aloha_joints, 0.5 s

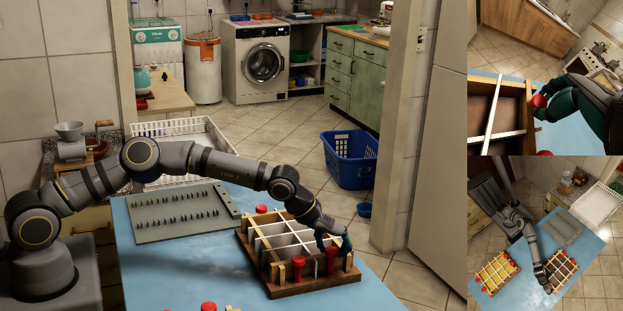R joints -10 64 -52 55 54 40 6, 698 -142 93, 12 15 -98, 80 -60 1, 25, tips 14 20 104, 21 58 105, 6 57 105. Torso joints 579. Base. Camera 190 -1015 752, 28 88 -39, 95 -31 -2
[-0.183, 1.122, -0.906, 0.954, 0.942, 0.701, 0.101, 0.31, 0.014, 0.020, 0.104, 0.021, 0.058, 0.105, 0.006, 0.057, 0.105, 0.579, 0.000, 0.000, 0.000]

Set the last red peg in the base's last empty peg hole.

[-0.216, 1.093, -0.951, 0.971, 0.952, 0.742, 0.105, 0.41, 0.014, 0.016, 0.105, 0.021, 0.062, 0.105, 0.006, 0.061, 0.105, 0.578, 0.000, 0.000, 0.000]
